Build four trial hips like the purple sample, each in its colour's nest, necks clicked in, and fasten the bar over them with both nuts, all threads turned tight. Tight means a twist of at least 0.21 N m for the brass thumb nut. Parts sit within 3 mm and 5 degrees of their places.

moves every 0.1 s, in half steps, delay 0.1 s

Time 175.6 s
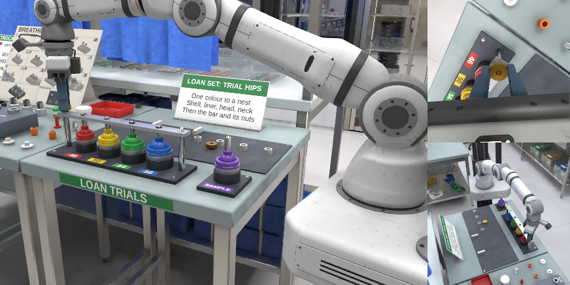C519 R408563501500600500488500599027e493503465

R500500500500608500500
R500500500500608500500
R500500500499610501500
R500500500499610501500
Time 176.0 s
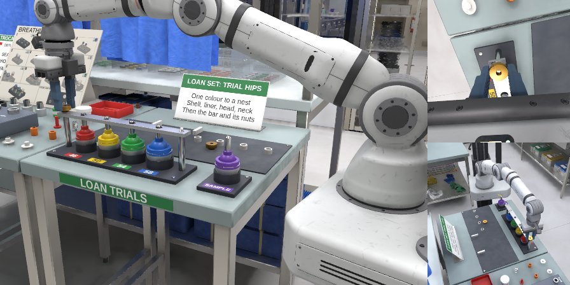C519 R408563501500600500561500579027e493503465

R500500500499608501500
R500500500499608501500
R500500500500610503500
R500500500501610501500
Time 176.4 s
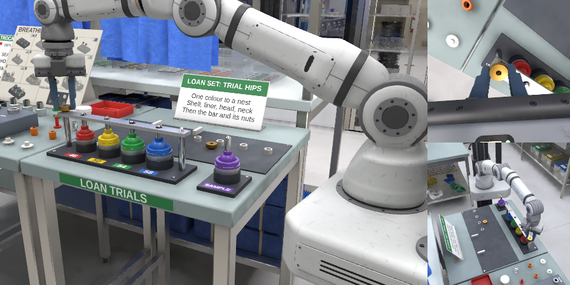C519 R408563501500600500599500513027e493503465

R500500500500608500500
R500500500499608501500
R500500500499610501500
R500500500500610500500
